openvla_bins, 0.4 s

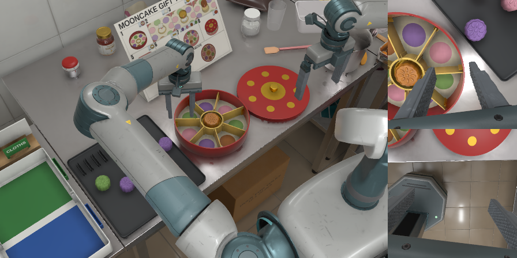R 365 -126 1233, 0 60 80, 87 -39 29, 128. L -42 -52 1355, 0 60 80, -100 7 -5, 58. Camera 1159, 0 -60 -80

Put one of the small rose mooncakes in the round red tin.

128 128 128 128 128 128 255 74 169 102 129 108 102 115
